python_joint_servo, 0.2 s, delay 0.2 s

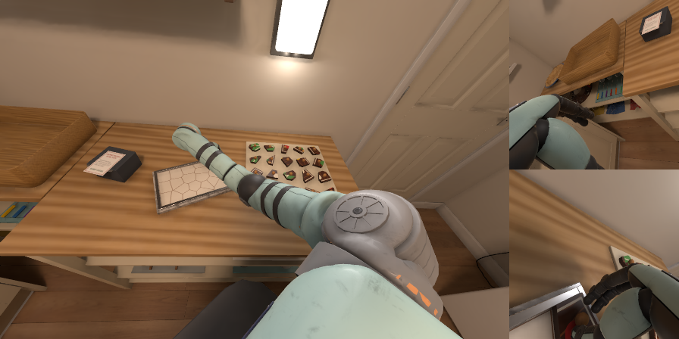R joints 55 15 -5 57 27 -127 132, 616 -314 45, 0 0 -100, 13 -99 0, 25, tips 13 20 104, 20 57 105, 5 57 105. L joints -51 93 72 125 111 -76 52, 375 418 302, 0 0 -100, -100 0 0, 81, tips 13 10 103, 18 -89 104, 3 -90 105. Torso joints 234. Base. Head -42 42. Camera 125 -55 578, 46 -50 -73, -67 -74 9
right.servo_j([0.952, 0.259, -0.079, 1.003, 0.463, -2.218, 2.297])
right.gripper.move(0.025)
right.move_thumb(0.013, 0.020, 0.104)
right.move_index(0.020, 0.057, 0.105)
right.move_middle(0.005, 0.057, 0.105)
left.servo_j([-0.889, 1.620, 1.262, 2.180, 1.933, -1.335, 0.901])
left.gripper.move(0.081)
left.move_thumb(0.013, 0.010, 0.103)
left.move_index(0.018, -0.089, 0.104)
left.move_middle(0.003, -0.090, 0.105)
torso.move(0.234)
base.move(0.000, 0.000, 0.000)
head.move(-0.737, 0.727)

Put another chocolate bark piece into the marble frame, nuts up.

right.servo_j([0.946, 0.322, -0.051, 1.113, 0.532, -2.284, 2.200])
right.gripper.move(0.024)
left.servo_j([-0.889, 1.621, 1.264, 2.181, 1.934, -1.337, 0.904])
head.move(-0.736, 0.727)
